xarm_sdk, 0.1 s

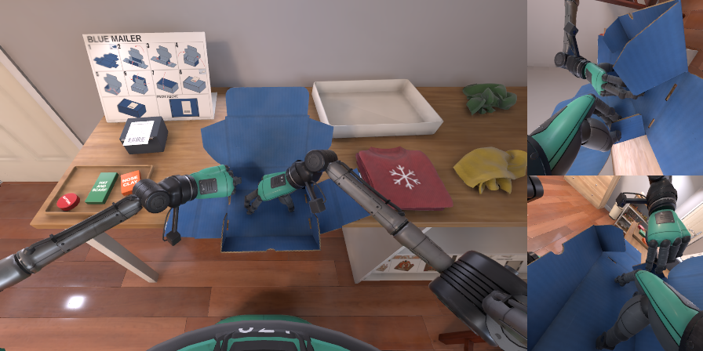R 425 -18 15, 1 3 -100, -1 100 3, 96, tips 14 -13 122, 24 106 124, 7 107 125, -10 40 66, -21 39 60. L 475 98 73, 72 -11 -69, 2 99 -14, 0, tips 11 -38 124, 27 -49 125, 6 -51 123, -10 -42 56, -22 -42 51. Base. Head 0 49. Camera 98 0 586, 62 0 -79, 0 -100 0
right.set_servo_cartesian([424.6, -18.4, 14.6, 178.2, 0.7, -179.5])
right.set_gripper_position(850)
right.move_thumb(14.1, -12.7, 122.0)
right.move_index(23.6, 105.7, 124.3)
right.move_middle(7.0, 106.6, 124.9)
right.move_ring(-9.7, 39.9, 66.2)
right.move_little(-21.3, 38.6, 59.7)
left.set_servo_cartesian([475.3, 97.6, 72.9, -168.5, 45.5, -172.8])
left.set_gripper_position(0)
left.move_thumb(10.7, -37.9, 123.5)
left.move_index(27.0, -49.1, 125.0)
left.move_middle(5.7, -50.9, 123.2)
left.move_ring(-10.0, -42.5, 56.1)
left.move_little(-21.8, -41.7, 51.2)
base.move(0.0, 0.0, 0.0)
head.move(0.0, 48.8)

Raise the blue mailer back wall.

right.set_servo_cartesian([423.1, -22.4, -3.0, 179.8, -0.2, -179.0])
right.set_gripper_position(785)
right.move_thumb(10.4, -6.6, 123.0)
right.move_index(23.6, 105.8, 124.2)
right.move_middle(7.0, 98.4, 127.7)
right.move_ring(-9.8, 39.9, 66.1)
right.move_little(-21.0, 38.7, 60.0)
left.set_servo_cartesian([461.7, 96.5, 55.4, -166.3, 48.7, -171.2])
left.move_thumb(20.9, -62.9, 113.5)
left.move_index(20.0, -36.1, 118.7)
left.move_middle(5.1, -43.0, 118.7)
left.move_ring(-10.2, -43.0, 55.5)
left.move_little(-21.2, -41.2, 51.5)
base.move(0.1, -0.1, 0.0)
head.move(-0.1, 48.7)
